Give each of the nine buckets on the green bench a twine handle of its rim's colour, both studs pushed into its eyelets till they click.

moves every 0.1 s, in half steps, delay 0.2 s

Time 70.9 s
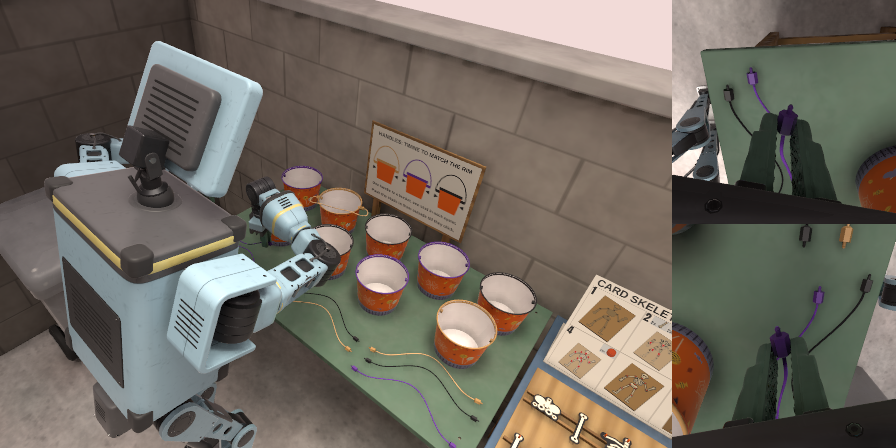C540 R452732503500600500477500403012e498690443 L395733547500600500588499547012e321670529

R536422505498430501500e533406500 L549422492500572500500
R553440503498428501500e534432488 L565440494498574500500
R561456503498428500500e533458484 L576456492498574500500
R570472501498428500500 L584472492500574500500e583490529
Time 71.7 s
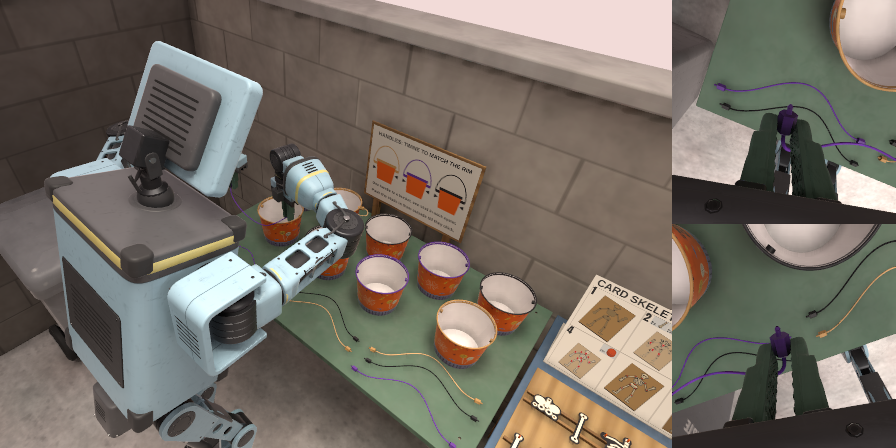C540 R475709504500600500575500433012e513666438 L425710544500600500582500443012e349665539

R580498501500426500500 L597496491500574498500
R578498501498426500500 L593498490500574498500
R574500502498426500500 L591502490500574498500
R569502505498426500500 L589502491500574498500e586492486
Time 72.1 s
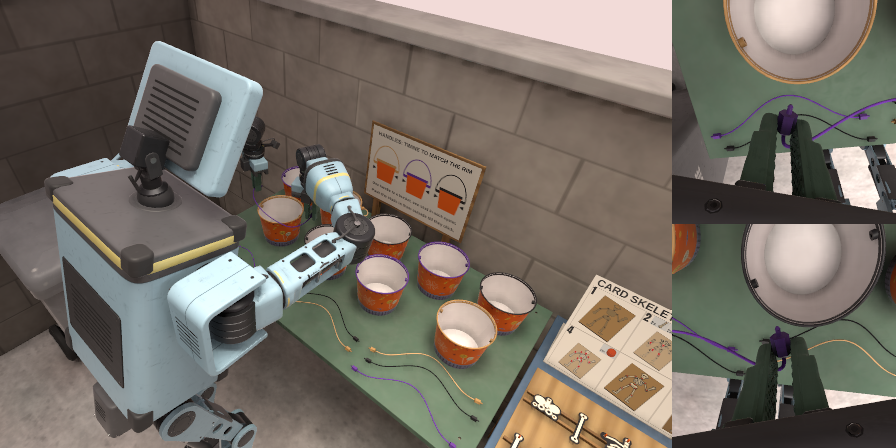C540 R491709505500600500597500475012e517666434 L444710542500600499546500411013e365666540

R567504504500428500500 L585504490500574498500e583490482
R565502504500428500500 L583504490500574498500e582492477
R563502503500428498500 L581504489500572498500
R557504502499432498500 L575504490500566498500
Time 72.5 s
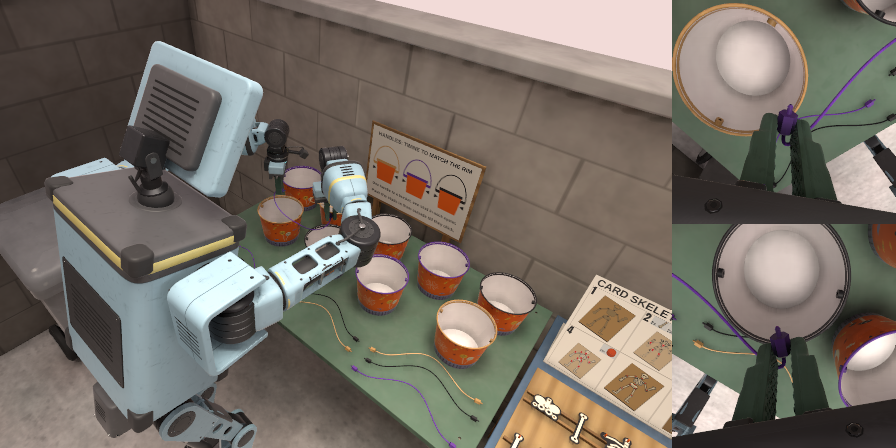C540 R506710506499600500596501530012e520665431 L463711540500600499492499400013e384665537

R551504502498440500500 L568504490500560498500
R538502503500452500500 L553502493502548499500
R526502502500466500500 L536502495502534499500
R514500501500482500500 L517500498500518498500
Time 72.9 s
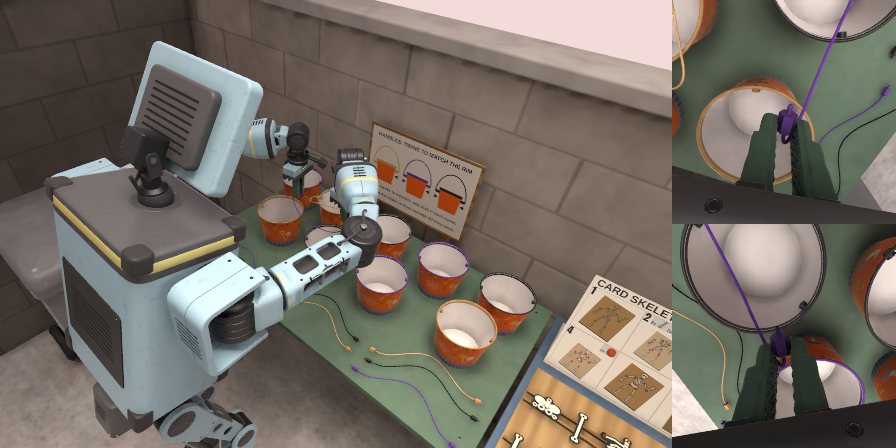C540 R518711507500600500569500573012e521664430 L479712538500600500444500417013e403664529

hold
hold
hold
hold
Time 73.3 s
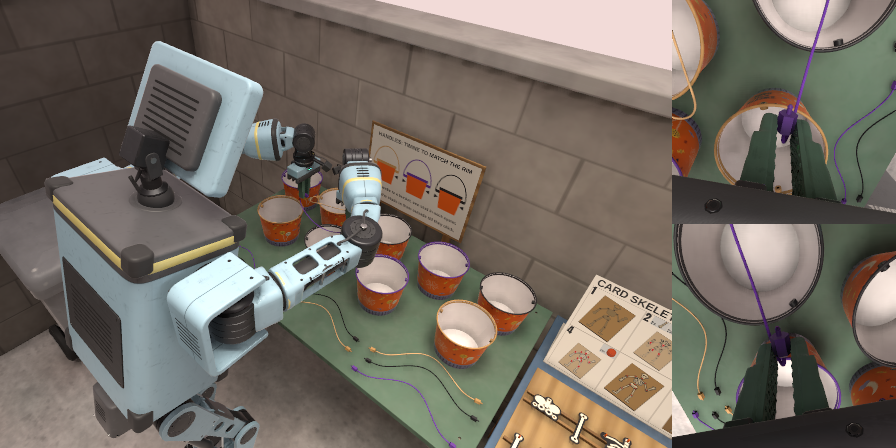C540 R520710507500600500563500578012e521664430 L482711538501600500437501422013e405664528

hold
B501500501
B507500507
B519501519
R503504505 B532503533
L506506510498500501500 B544504545
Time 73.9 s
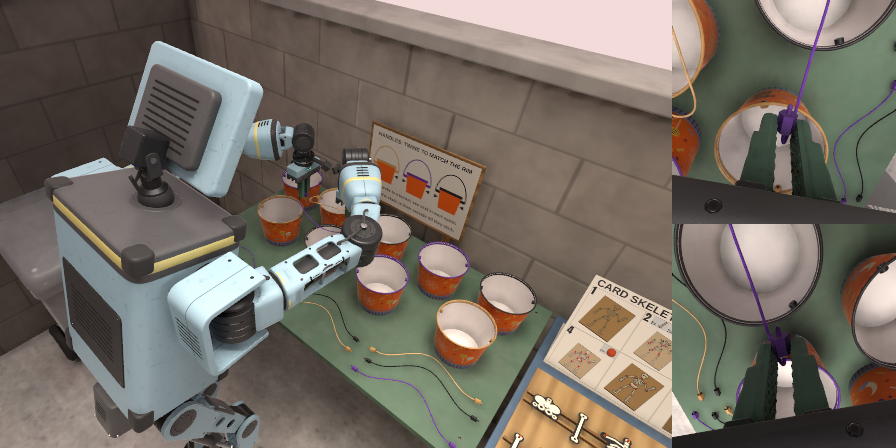C540 R520710509500600501562499579012e523664436 L480711539501600501439501421013e404664530

B554505554
B560506560
B562507563
B561507563
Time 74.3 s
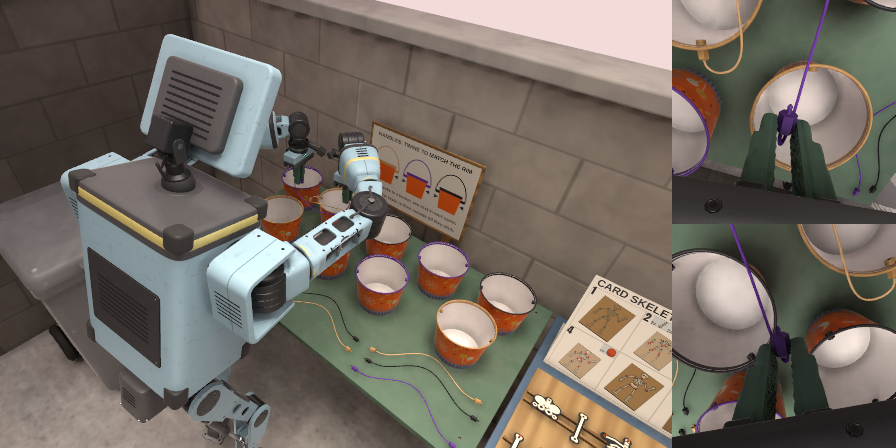C540 R516711542500600500550500587012e529664472 L473711567500600500451500413013e398664547

B558506559
B551505552
B542504543
B531503532
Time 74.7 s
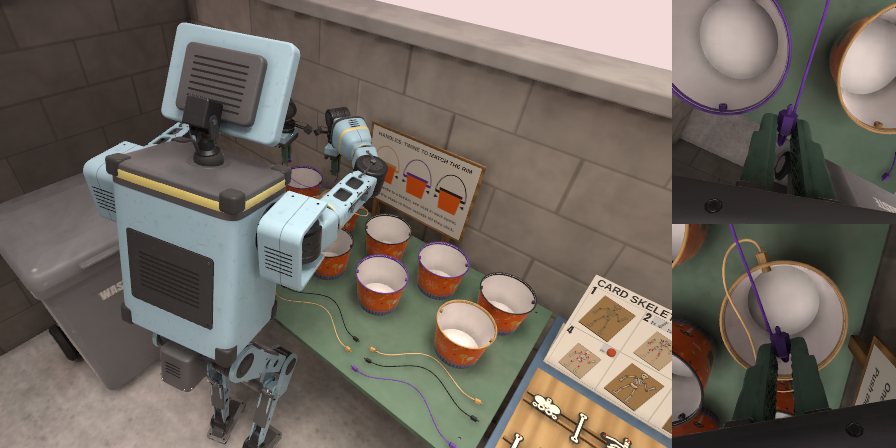C540 R505711579500600500535500594012e530664506 L459712596500600500466500406013e390664561

B518502519
hold
hold
L500496494502500500500
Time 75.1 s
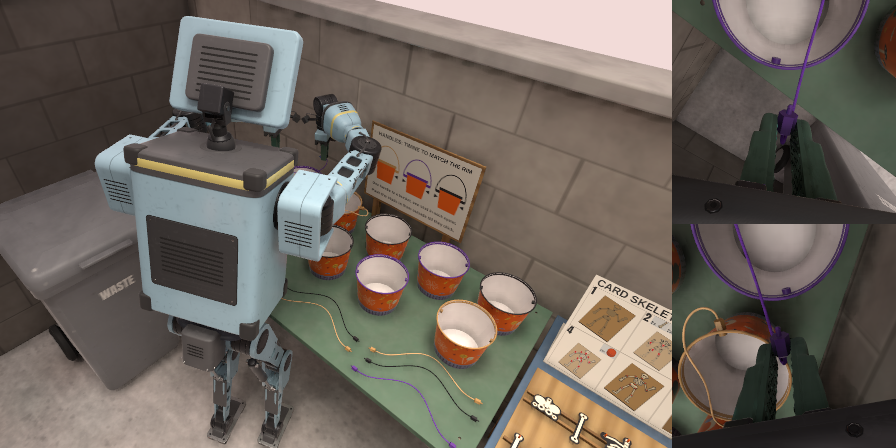C540 R496711600500600500525500597012e528664530 L448712613500600499475499403013e382664571

L500500500
hold
hold
hold
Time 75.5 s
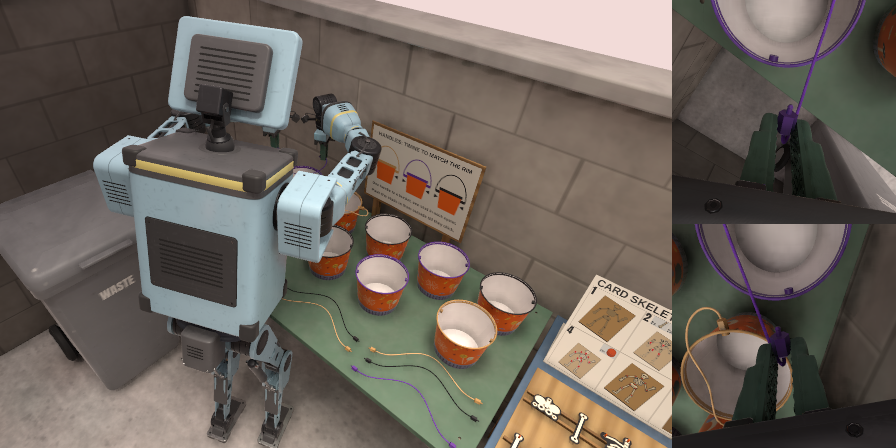C540 R496710599500600500525500597012e528664529 L448711611500600500475500403013e382664571

hold
hold
hold
hold
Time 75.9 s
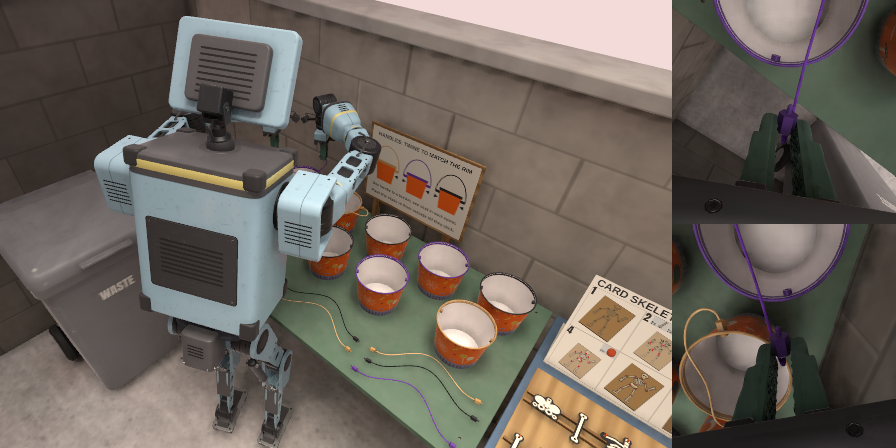C540 R496711599500600500525500597012e528664530 L448711612500600500475500403013e382664571

hold
hold
hold
hold
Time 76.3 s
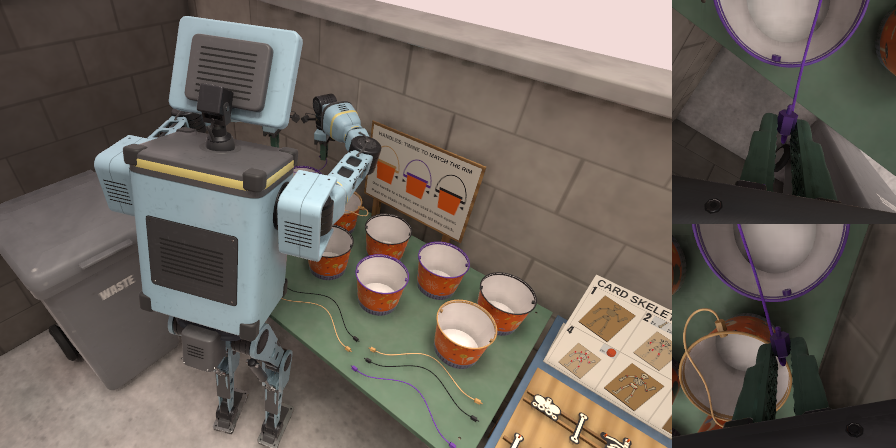C540 R496711599500600500525500597012e528664530 L448712612500600500475500403013e382664571

hold
hold
hold
R504520499 L500520502
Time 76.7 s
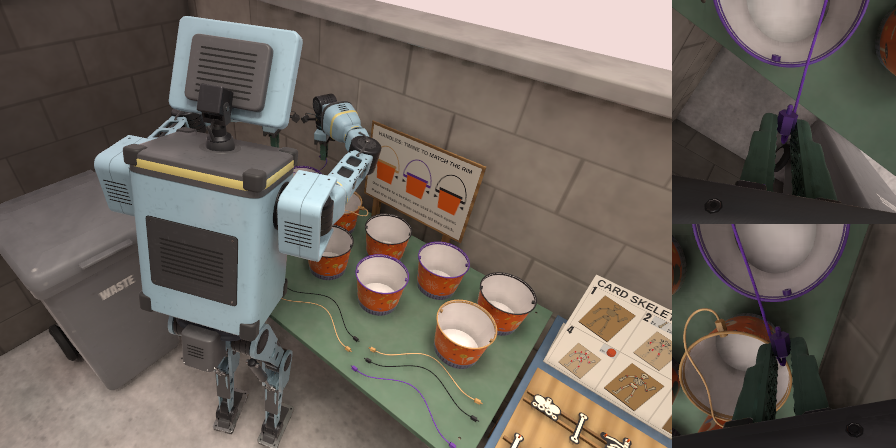C540 R496711599500600500525500597012e528664530 L448712612500600500475500403013e382664571

R511542497 L497542505
R517566496 L496564507
R521578497 L496574509
R519582497 L496582507
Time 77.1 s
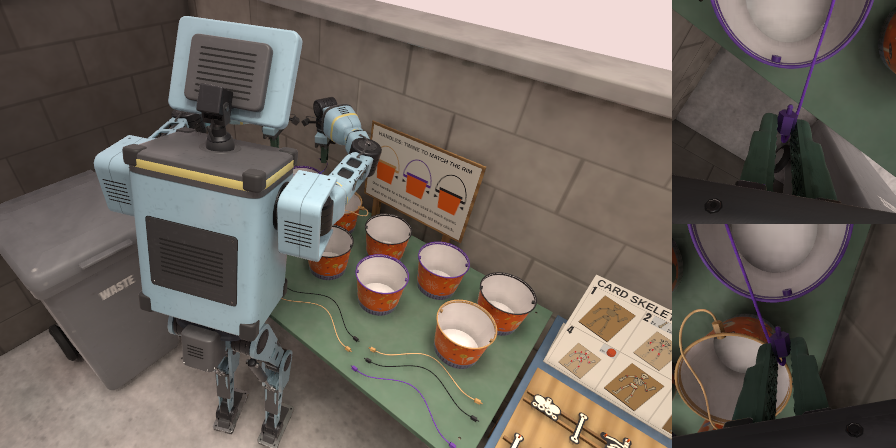C540 R497717599500600500525500597012e529669529 L447718612500600500475500403013e382668571

R515578498 L497578505
R508568500 L501566504
R503558503 L503556503
R499542504 L504542501
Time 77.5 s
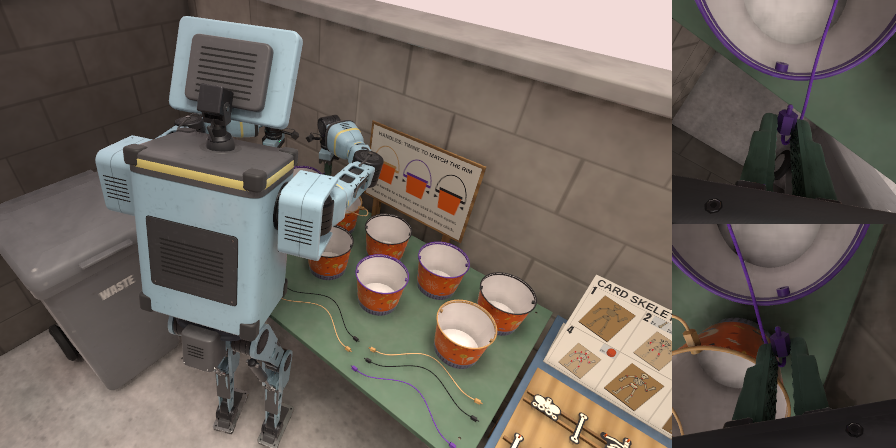C540 R501734598500600500525500597012e530678527 L446734614500600500475500403013e383677570

R497528503 L502530500e509508498
R498516501 L502516500
R500504500
hold
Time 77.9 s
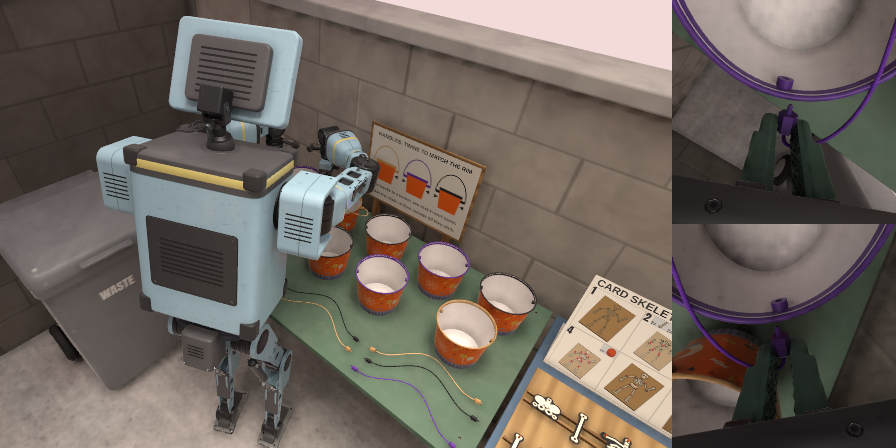C540 R501742599500600500525500597012e529681527 L447742614500600500475500403013e385679569

hold
R499500506 L502498507
R495500511 L505498512498500500500
R491498510 L511500507
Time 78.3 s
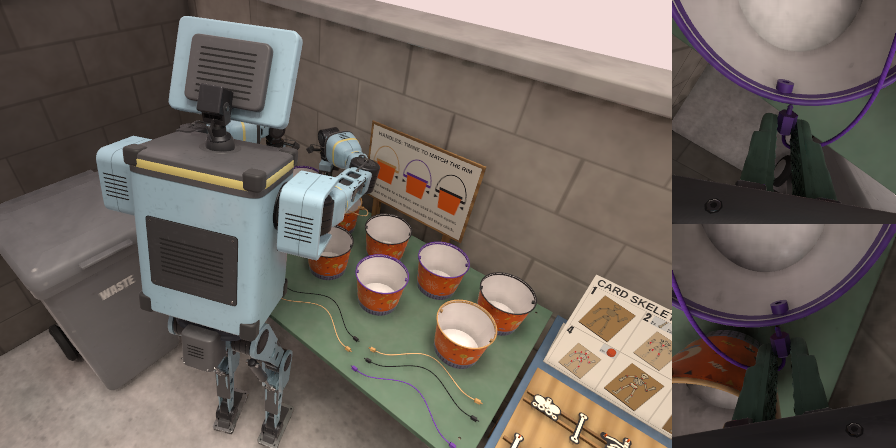C540 R501742599500600500525500597012e528681527 L447743614500600500475500403013e385679569

R488498507 L513500499
R493500502 L509500498
R496502501 L504502499
R496504501 L502504499
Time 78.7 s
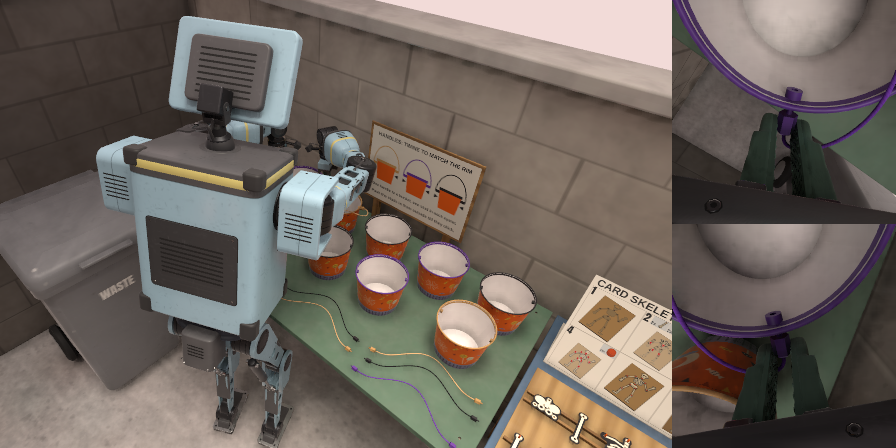C540 R499742601500600500526500597012e525681529 L449743615500600499475499403013e389679568

R496504501 L502504499
hold
hold
hold
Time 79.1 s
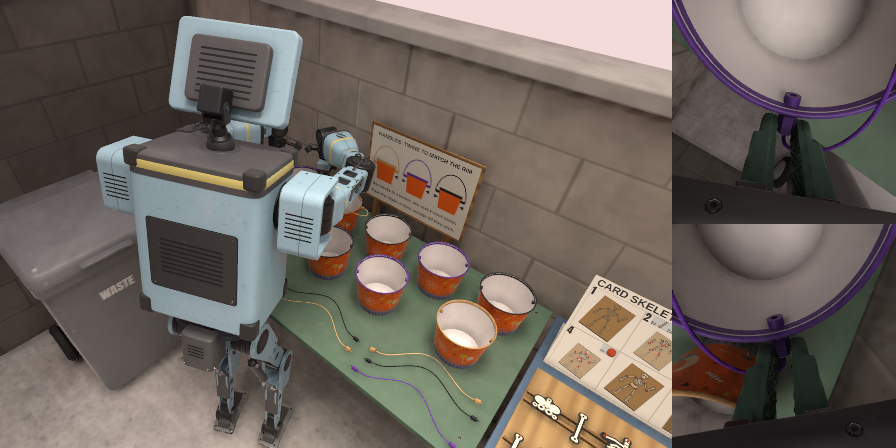C540 R499743601500600500526500597012e525681529 L449744615500600500475500403013e389679568

hold
R491500502 L509500498
R484500504500500500500e488492507 L513500497
R480500505 L518498494
R480500505 L520498493
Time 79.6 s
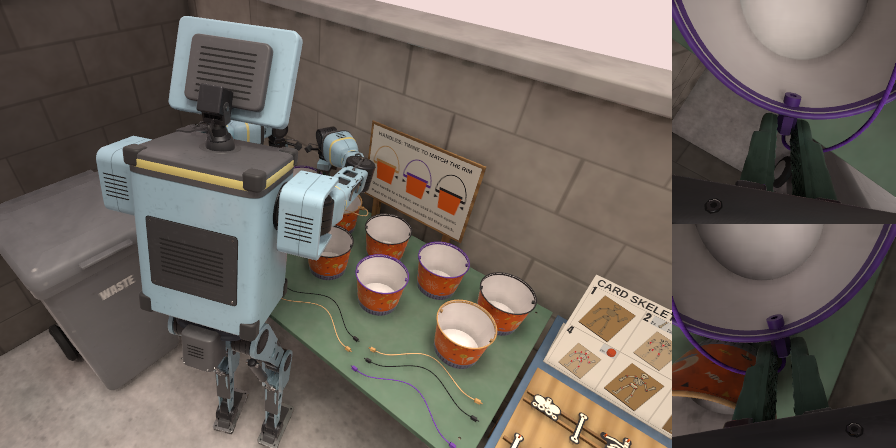C540 R498743601500600500526500597012e524680529 L450744615499600500475499403013e390679568

R483500504
R487500501 L514500495499502498500
R494500499 L507498498
R500500498 L499498498
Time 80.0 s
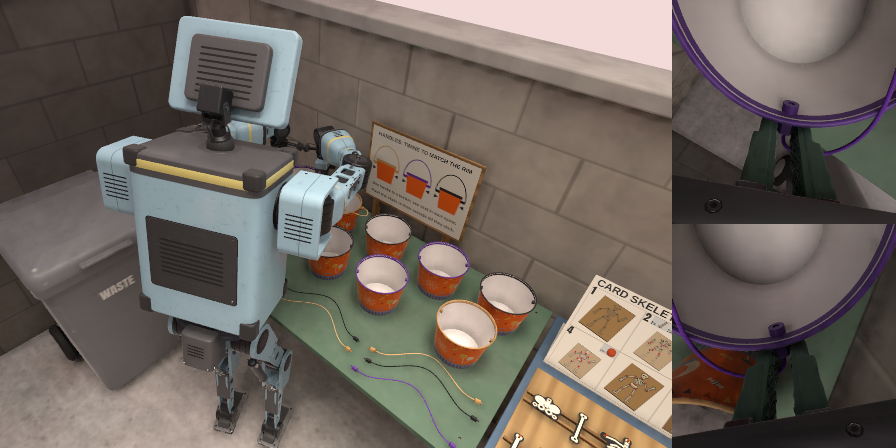C540 R497743602502600500526500596012e523680530 L450744615498600500475500403012e391679568

R500500498 L496498499
R502500499 L496500501
hold
hold
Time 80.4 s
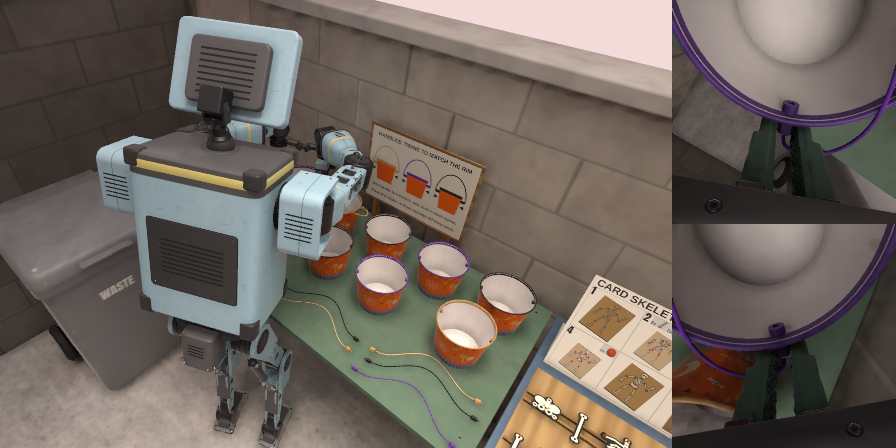C540 R497743602500600500525500597012e524680530 L450743615500600499475499403012e390679568

R504500499500500500514 L498500501500500500514
R502500499500500500513 L498500501500500500513
hold
hold
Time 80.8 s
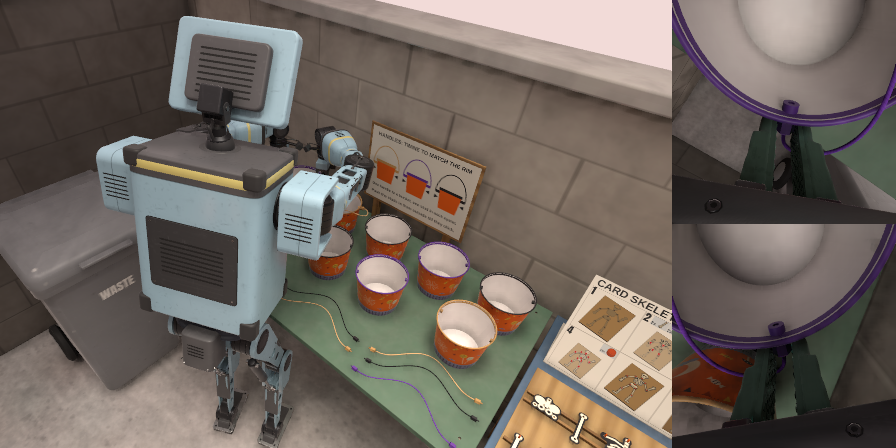C540 R498743602500600500525500597025e524680529 L450743615500600499475499403026e390679568

R502498500
R502486499 L498488500
R504472499 L496472499500498502500
R502462500500506500500 L496460501500494502500
R500456500500514500500 L498456501500486500500
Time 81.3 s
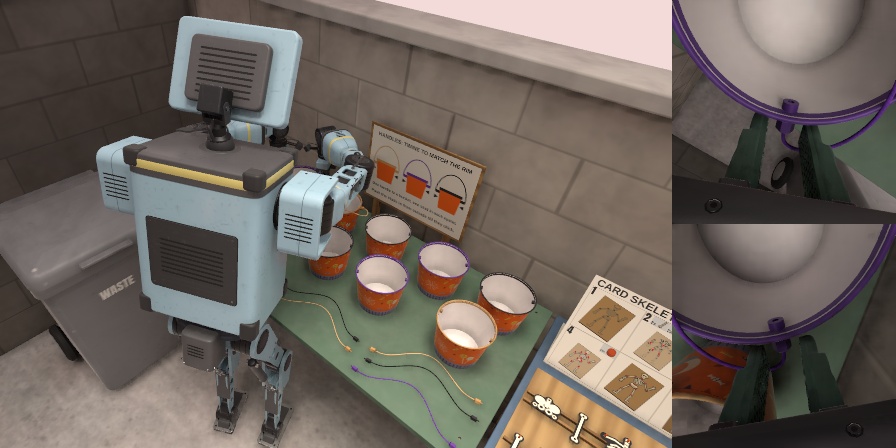C540 R498741601500600500525500597025e525679529 L450742615500600499475499403025e389678568

R499452498500532500500 L496454499500468500500
R493452496500550500500 L491454496500448500500e482474508
R478462488500562500500 L472462489500434502500e454482509
R464474481500570500500e506490500 L447472481500428502500e427494511
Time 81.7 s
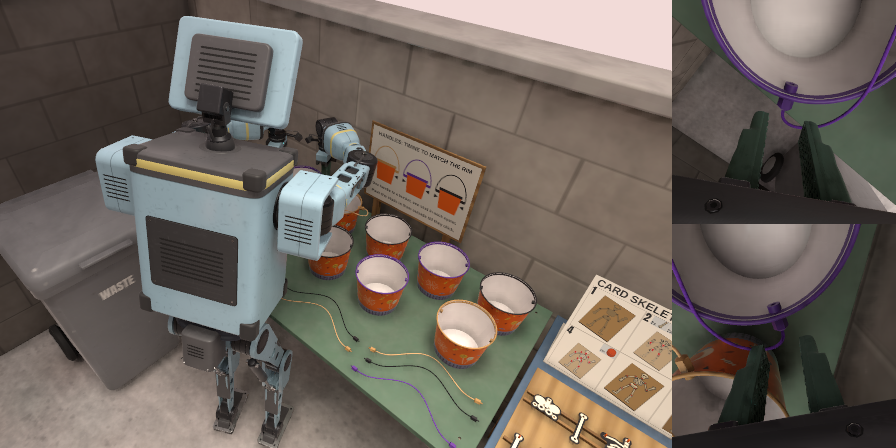C540 R498732601500600500537500593025e526676529 L449733615500600499487499401025e388675569

R451486471500572500500 L428486474500426502500e407504508
R444486469502574500500 L421488470500424500500e401502500
R441494465502574500500 L414494466500422500500
R439498464502574500500 L410496465500424502500
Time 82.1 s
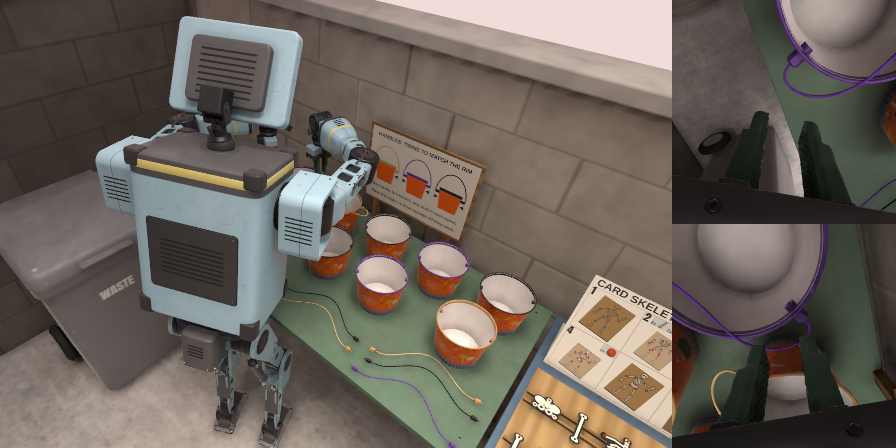C540 R490726596500600500581500558025e527674529 L437727611500600500545500411025e368673571

R437502464500574502500 L410500465498424501500
R438500466500574502500 L411500467498424500500
R440500467500574500500 L413502468500424500500
R441502465502574500500e482510506 L414504466500424502500e415500468
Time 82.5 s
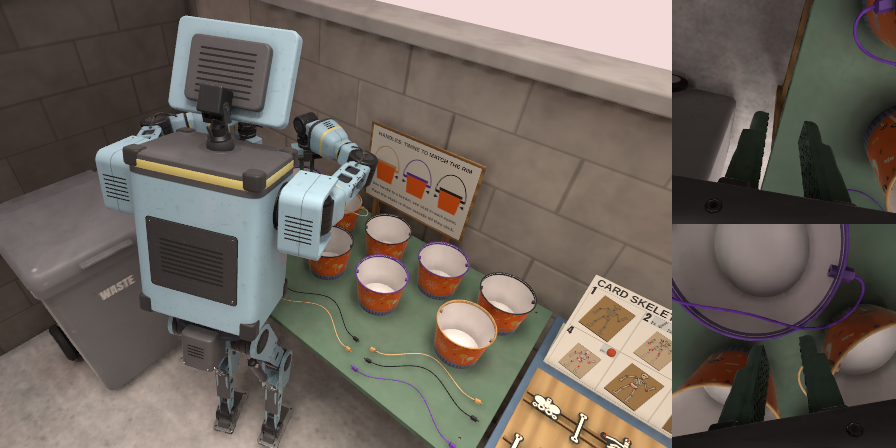C540 R476725589500600500600500506025e525677530 L418726603500600500586500450025e347675567

R442504467502574500500e482510506 L418504467498424501500e420496466
R446506468501572502500e478514505 L419504467498424500500e423498460
R446506468500574502500e476518504 L421506470500424500500e426500457
R448506470500574500500 L421506470500424500500e431496454
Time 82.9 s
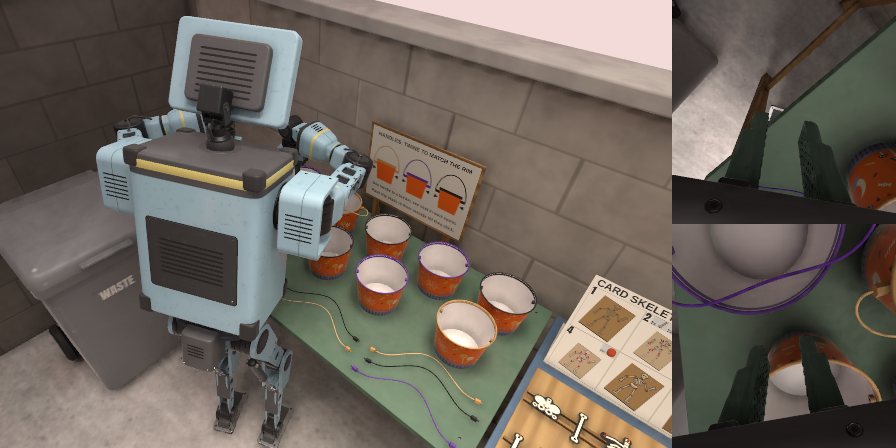C540 R465725582500600501591500459025e522679531 L402726597500600500600500497025e333675561

R448510470502574500500 L423510468498424501500e436496451
R448508470502574500500 L425508471498424501500e440490450
R450508471501572502500 L428508474500424500500e443490447
R451512471501572502500 L431512472500424500500
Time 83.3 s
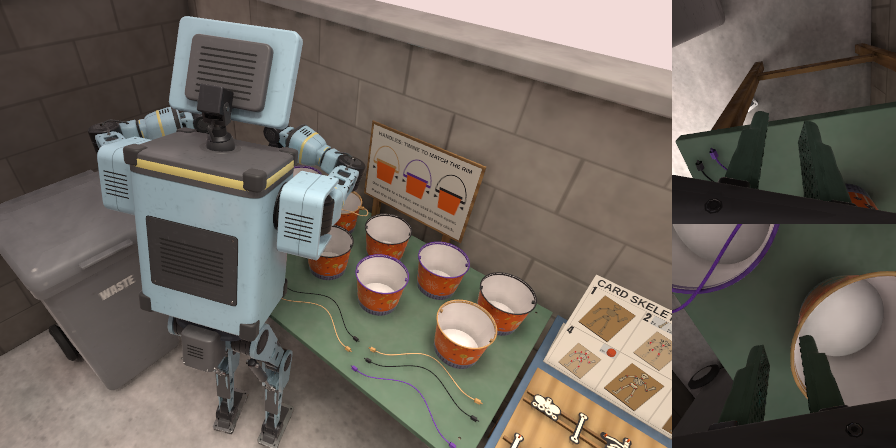C540 R452727574500600500551500414025e515684532 L383728589500600500582499558025e315673548

R459508475502568500500 L442508477500430500500
R466510479500560500500 L455510483500438500500
R475510485500548500500 L470510488500452502500
R484508490500534500500 L481506493500466502500
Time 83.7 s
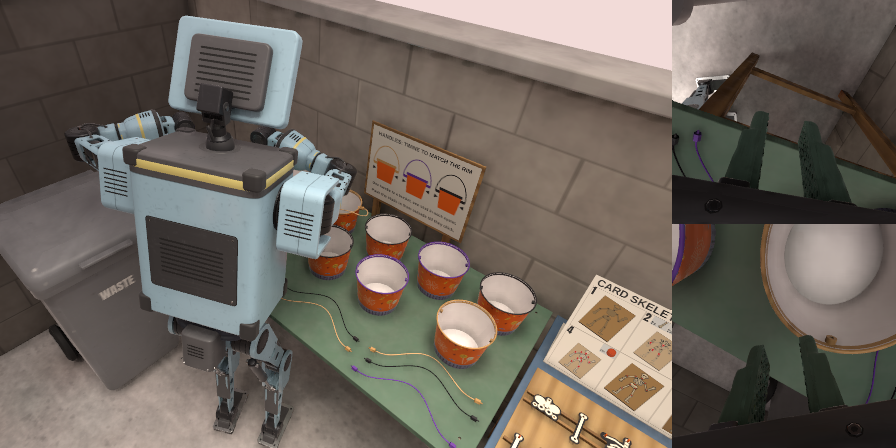C540 R443729568500600500501500400025e508689532 L369730584501600501540499592025e305672538

R493504496500518500500 L492504498500482500500
L498502500
R500500500
hold
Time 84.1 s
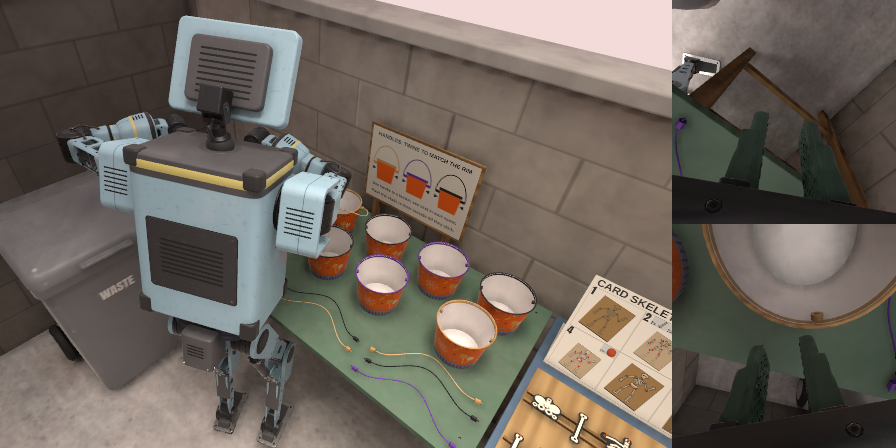C540 R440730567500600500480500402025e506691532 L366731582500600501519499598025e304672536

hold
B494500495
B484501487
B473502478
R498496493502500500500 L498496493500500500500 B463503469
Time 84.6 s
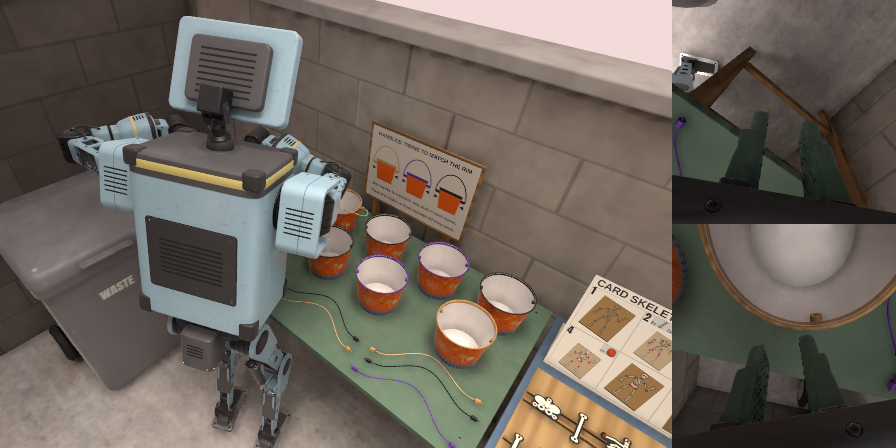C540 R440731566500600500479500402025e506691530 L366732582500600501521499598025e304672536

B453504461
B446504455
B440505451
B436506447
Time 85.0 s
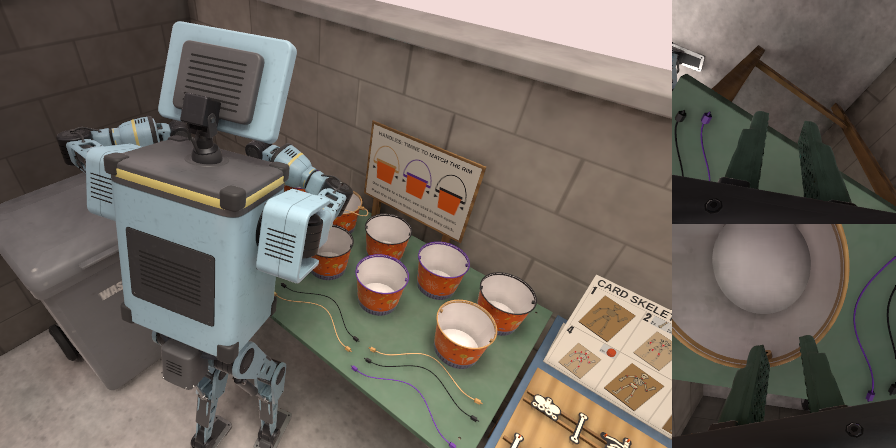C540 R445730545500600500468500405025e506691501 L373731569500600500532500595025e306672531

B434507445
B435506445
B436506447
B440506450
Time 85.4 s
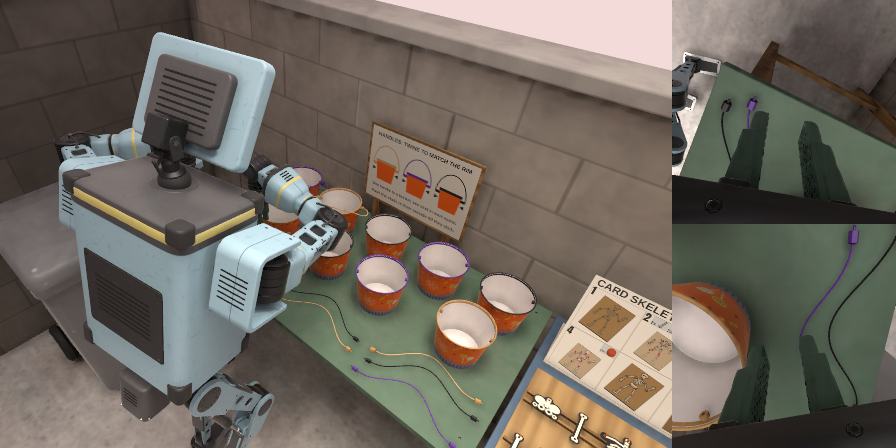C540 R446730514500600500453500412025e500691462 L380731551500600500547500588025e307672524

B446505454
B453504460
B461503468
B471502476
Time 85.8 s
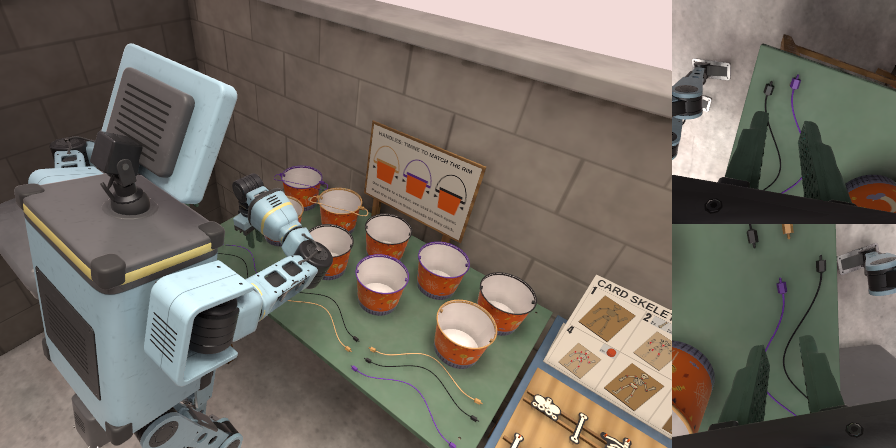C540 R444730489500600501441501419025e490691429 L383731534500600501559499581025e308672519

B482501485
hold
hold
hold
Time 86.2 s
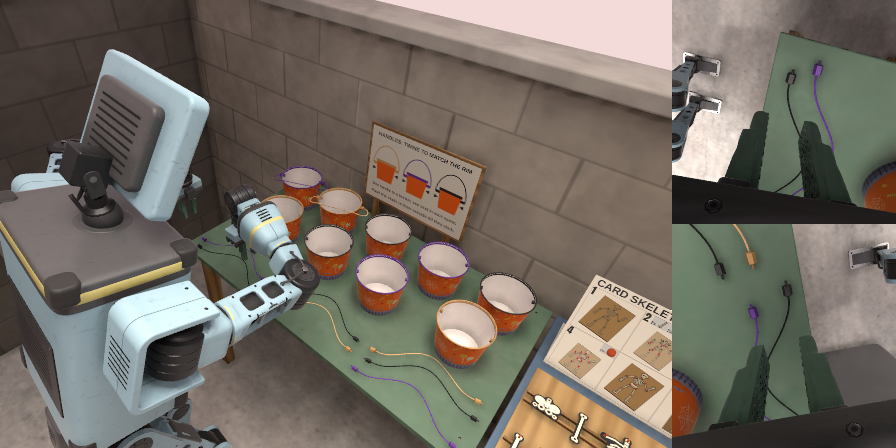C540 R442730480500600501437501422025e485691419 L383731528500600501563499578025e308672517

hold
hold
hold
hold
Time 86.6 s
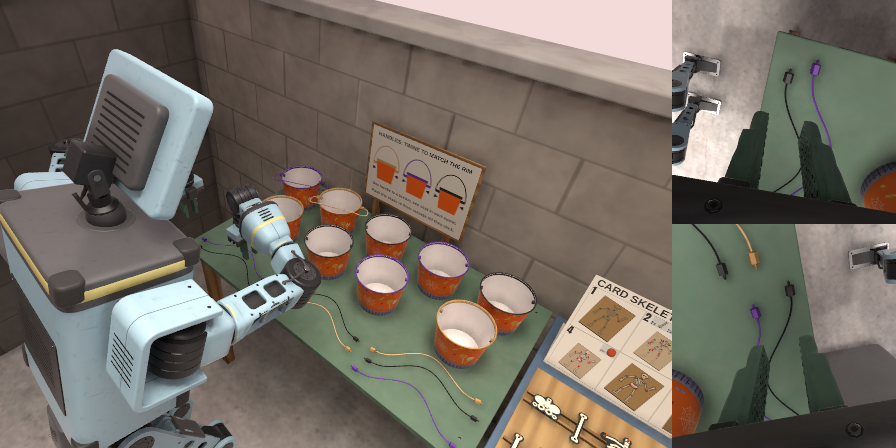C540 R442730481500600500437500422025e485691419 L384731529500600500563500578025e308672517

hold
hold
hold
R499522498500502500500 L502522500
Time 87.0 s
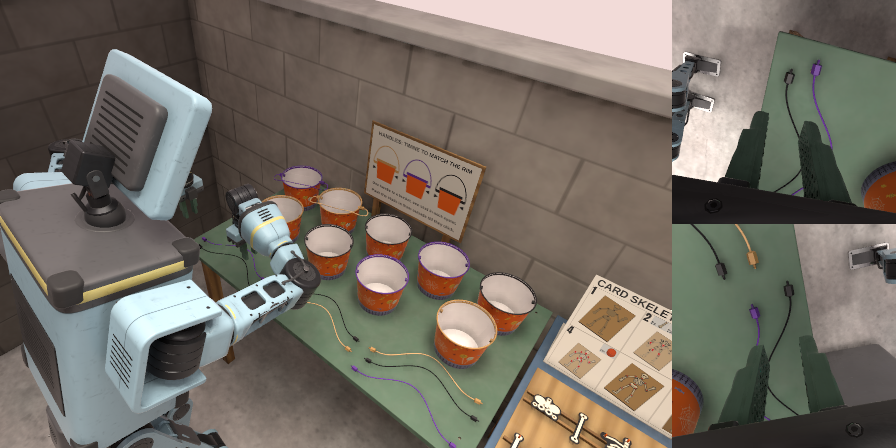C540 R442730481500600500437500422025e485691419 L384731529500600500563500578025e308672517

R499548496 L506548501
R500570494500504500500 L510570500
R500580494500506500500 L512580501500502500500
R498586493500506500500 L510586500
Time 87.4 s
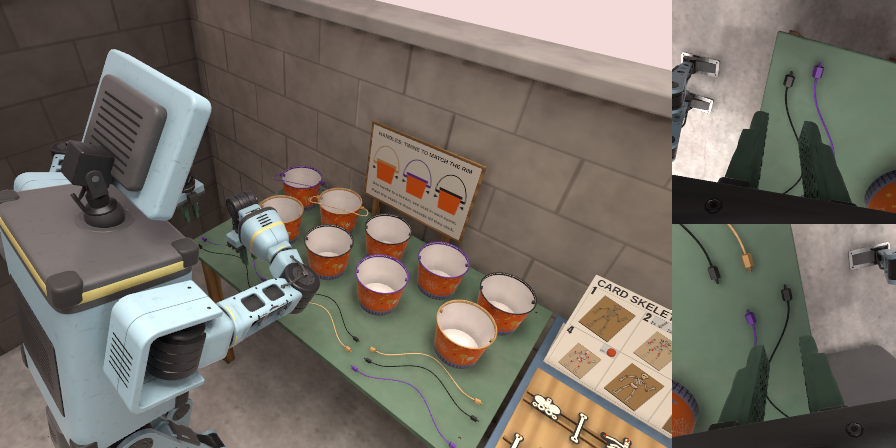C540 R442737480500600500436500423025e485693418 L384738529500600500563500578025e308673517

R498586493500504500500e492534484 L508586500
R500582494e491530485 L506580501
R501576496500502500500e489530487 L504574501
R500564498e488526491 L504564499
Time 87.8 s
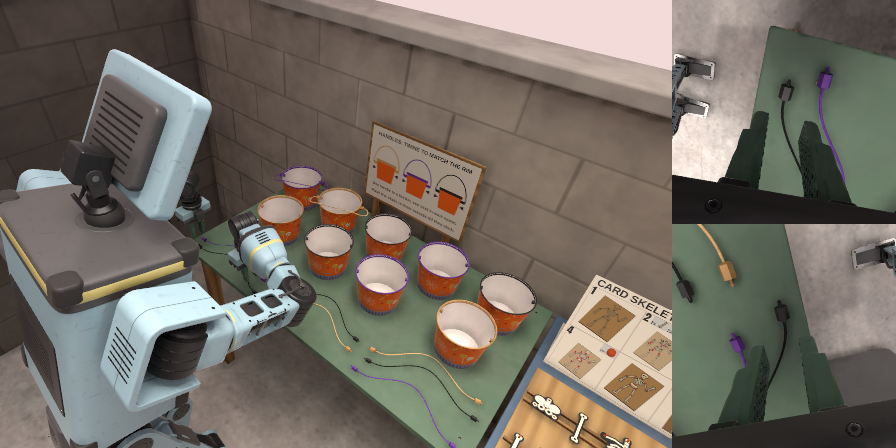C540 R441758479500600500433500426025e482703413 L387759529500600500564500577025e314682518

R500550500e489518493 L502552500
R500538500e493514496 L500538500
R500528500e495510497 L500526500
L500516500
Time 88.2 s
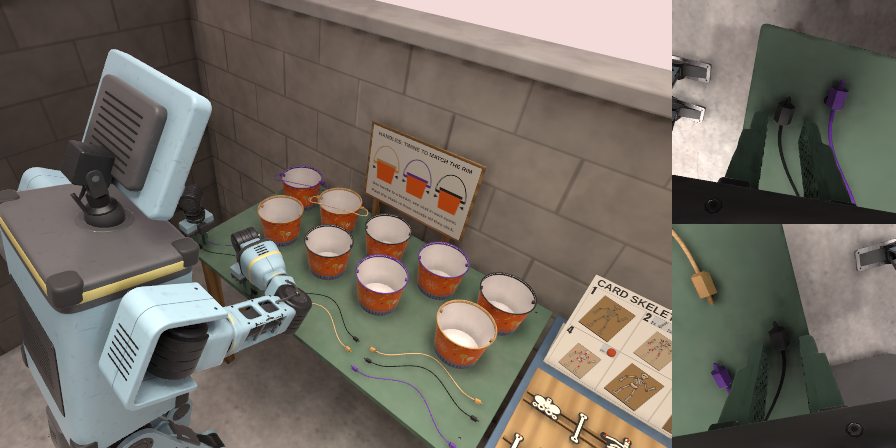C540 R442769479500600500432500426025e480707412 L387770529500600500564500577025e316686517

R500504500 L500504500
hold
hold
R500504500500500500475 L500504500498502500475
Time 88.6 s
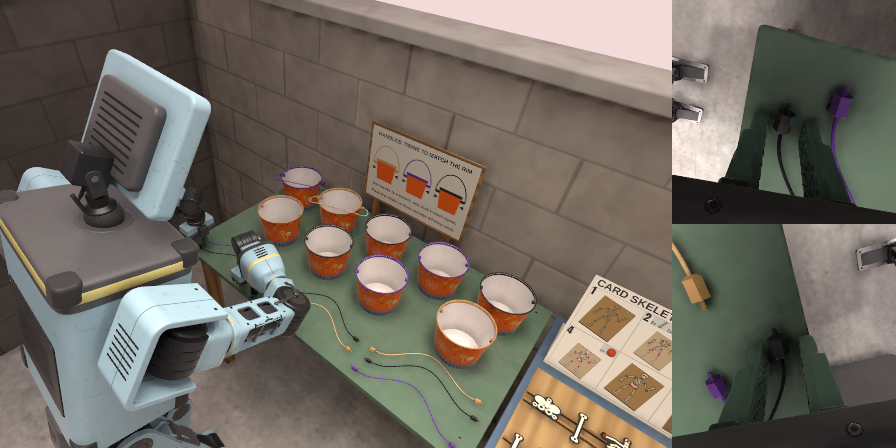C540 R442771478500600500432500426025e479708412 L387772529500600501564499577025e317687517

hold
hold
hold
hold
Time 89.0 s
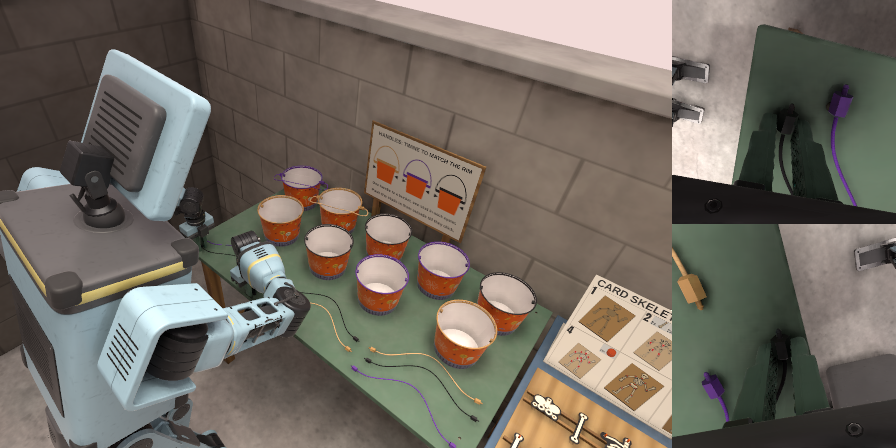C540 R441771478499600500433499426013e479709412 L387772529500600500564500576013e317687517

hold
R503496503 L500496500
R503482503 L500482500
R501458502 L500458500
R500438500500498500500 L500440500500502500500
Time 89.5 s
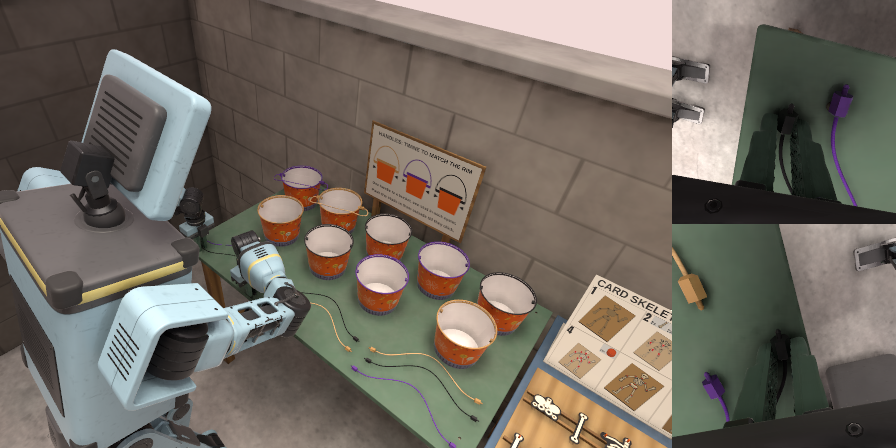C540 R441771478500600500432499426012e479709412 L387772529500600500564500576012e317687517

R498422501500488500500 L498422500500508500500
R498408501498474500500e518454517 L500406498500520500500e486460505
R497394503498460500500e519440523 L503394497500532502500
R495386505498448500500e516434525 L503388495500542502500
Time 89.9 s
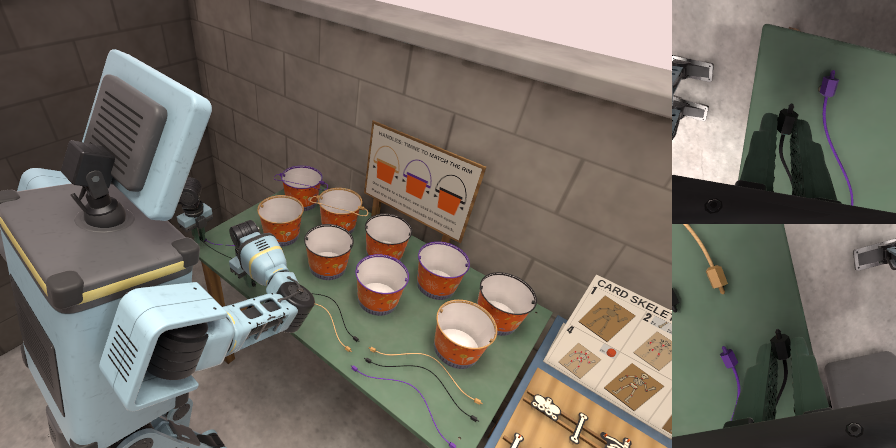C540 R441756479500600500437500422012e483701414 L387757529501600500568499574012e313680518

R497386503498438501500e513434522 L506386493500548500500
R504390501498432501500e520420519 L513390491500552500500
R516400500498428500500e529404509 L524400485500556502500
R533418494498426500500e536406497 L539420475500558502500
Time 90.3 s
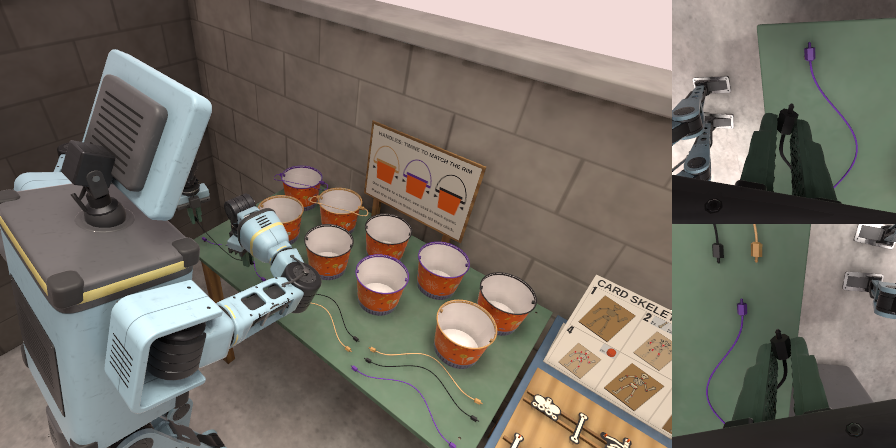C540 R441734479500600500468500405012e486691418 L388735528501600500585499552012e312674518

R550434490498426501500e538430481 L555436468500558500500
R564452485498424501500e538460470 L565452463500558502500
R574464484498424500500e540474463 L576464459500558500500
R585476480498424500500 L584476453500558500500
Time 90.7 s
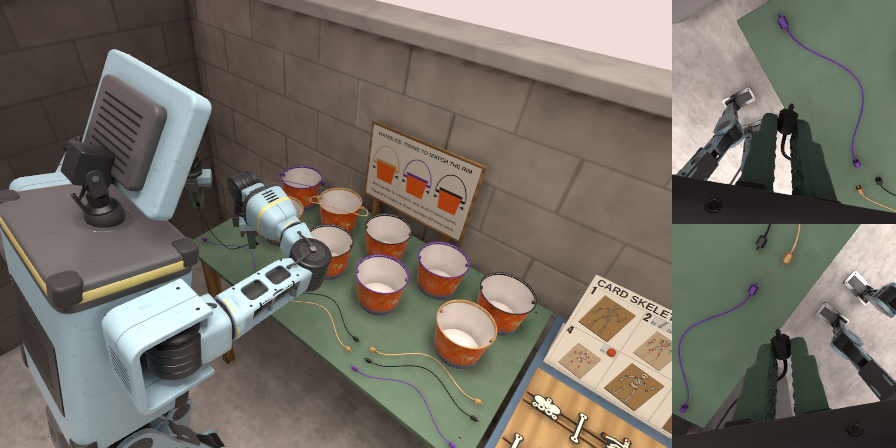C540 R449715478500600500529500404012e495670415 L398715522500600500600500507012e324669523

R592484478498424500500 L591484449500558500500
R597490475498424500500 L596492446500558500500
R599496473498426500500 L596496446500558500500
R599498475498426500500 L596498446498558500500
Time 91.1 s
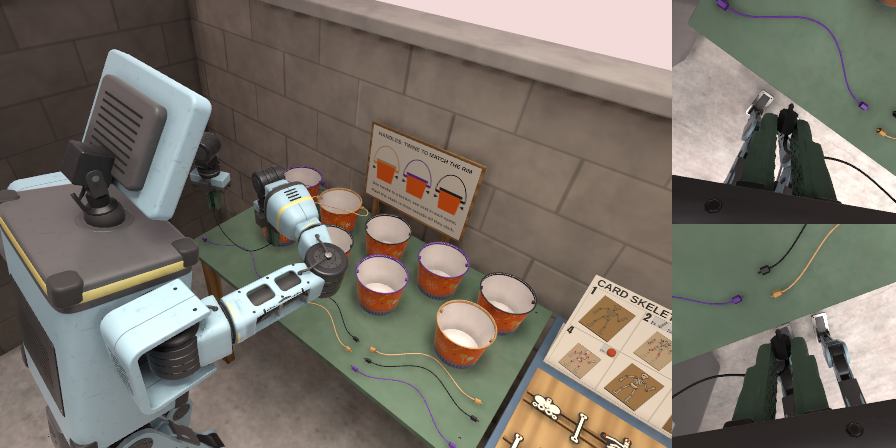C540 R468710473500600500577500436012e505668405 L417710512500600500593500463012e346670526

R595498476498424500500 L596500446498556500500e603494485
R592500478498424500500 L594500445500556498500
R588500479498424500500 L591498449500558498500
R585502480498424500500 L589502450500558500500
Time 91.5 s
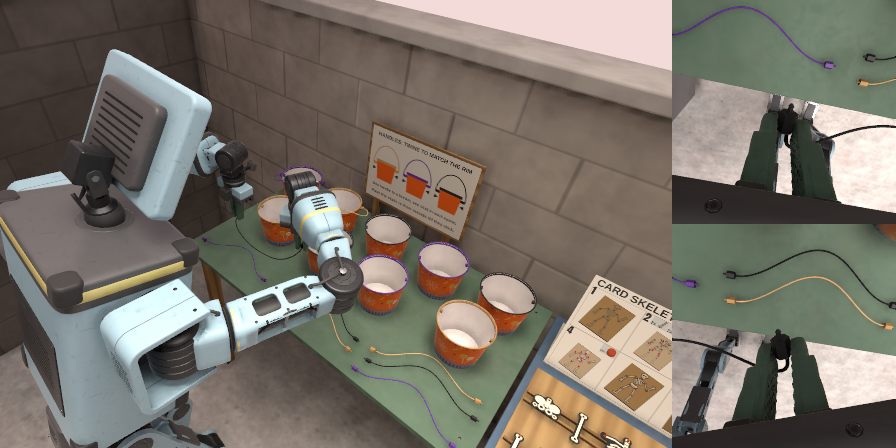C540 R486709469500600500598500479012e510667397 L435710502499600500573500431012e363670524

R581502481500424500500 L587502450499558498500
R579502481500424500500e513490472 L587502450499558498500
R577502482498424500500e510488478 L584502453500558498500
R574502484498424500500 L582504452500558498500
